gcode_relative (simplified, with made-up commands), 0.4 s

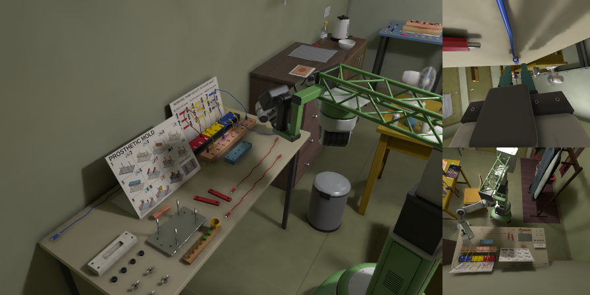R 756 -289 37, -47 -60 -64, 79 -62 0, 22. Base. Camera -275 1103 1086, 63 -53 -57, -65 -76 -1

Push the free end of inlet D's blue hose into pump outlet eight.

G91 G1 X-4.8 Y-6.6 Z-16.0 A-0.3 B-0.3 C-0.4 S22.1
